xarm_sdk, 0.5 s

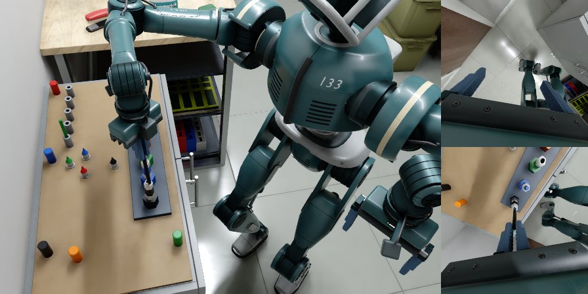R 453 -178 237, 1 5 -100, -99 -16 -2, 8. L 298 320 277, 0 0 -100, 0 -100 0, 110. Base. Camera 751 322 939, -48 -43 -77, -70 71 4
right.set_servo_cartesian([453.4, -178.0, 236.7, -179.0, 2.9, -80.9])
right.set_gripper_position(59)
left.set_servo_cartesian([297.7, 319.9, 276.5, 180.0, 0.0, 0.0])
left.set_gripper_position(850)
base.move(0.0, 0.0, 0.0)

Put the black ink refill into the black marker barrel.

right.set_servo_cartesian([453.7, -176.5, 239.8, -180.1, -1.5, -80.1])
right.set_gripper_position(0)
left.set_servo_cartesian([298.0, 319.7, 276.5, 180.0, 0.0, 0.0])
base.move(-0.1, -0.1, 0.0)
